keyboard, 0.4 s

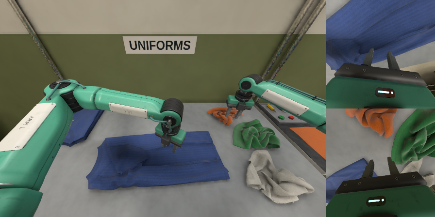R 399 441 457, 0 100 0, 96 0 -26, 41. L 27 443 260, -1 100 0, 87 1 -50, 40. Base. Head 0 40. Camera 1380, 0 64 76, 100 0 0

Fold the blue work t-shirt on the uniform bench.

R> a2 r1 w1 L> a2 B -18 -32 0.1
